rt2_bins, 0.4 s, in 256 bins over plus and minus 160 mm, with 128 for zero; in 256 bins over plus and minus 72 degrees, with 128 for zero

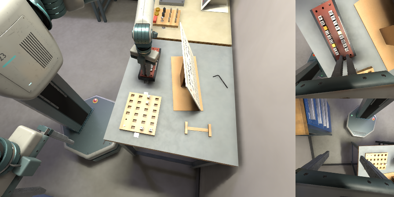R 393 -261 1074, 0 0 -100, 0 100 0, 128. L 450 273 852, 0 0 -100, 100 -8 0, 14. Base. Camera 677 -181 1540, -21 40 -89, 93 37 -5

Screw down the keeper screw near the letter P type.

0 128 128 128 128 128 128 0 128 128 128 128 128 214 228 128 128 128
